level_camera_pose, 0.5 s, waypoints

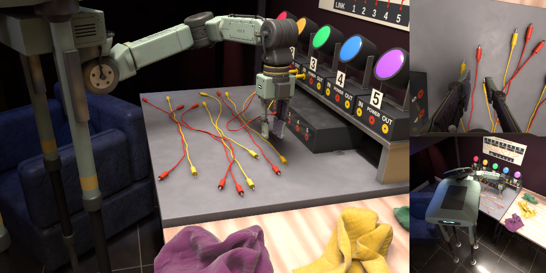R 175 416 887, 0 100 -7, -95 -2 -32, 26. Base. Camera 516, 0 44 90, 100 0 0
R544604472500600493405498468026 B500500500

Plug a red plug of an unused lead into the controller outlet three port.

R546616464502600494402500478026
